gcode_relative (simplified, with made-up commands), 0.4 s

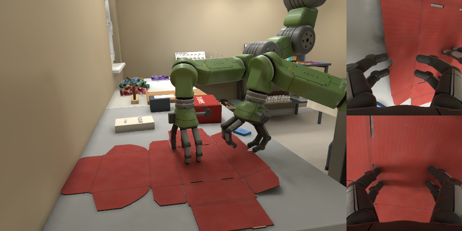R 554 -28 17, 2 1 -100, -22 98 1, 101, tips 18 -58 146, 18 59 146, -18 58 147, -18 -59 146. L 388 17 34, 27 1 -96, 96 0 27, 53, tips 18 30 130, 18 -39 133, -18 -39 133, -18 30 130. Base. Camera 666 675 346, -11 -96 -28, -99 12 -4

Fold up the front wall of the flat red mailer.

T1 G91 G1 X0.1 Y-0.3 Z-0.1 A0.0 B0.0 C0.0 S99.8
T1 M100 (ring) 0.0 0.0 0.9
T2 G91 G1 X-13.7 Y10.0 Z4.0 A-0.1 B5.9 C-0.1 S29.8
T2 M100 (index) 0.0 6.7 -3.2
T2 M100 (middle) 0.0 6.6 -4.0
